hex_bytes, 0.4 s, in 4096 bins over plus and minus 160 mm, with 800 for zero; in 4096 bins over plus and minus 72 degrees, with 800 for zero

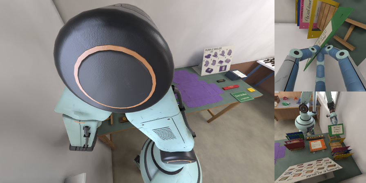R -256 518 269, -27 61 74, -14 74 -66, 0, tips 0 -9 146, 5 4 146, -6 4 145. Base. Head -43 50. Camera 731, 0 76 65, 100 0 0

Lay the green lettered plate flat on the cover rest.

8CAAD0AB58707F35FDFFF800800800800800800800800800800800800800800
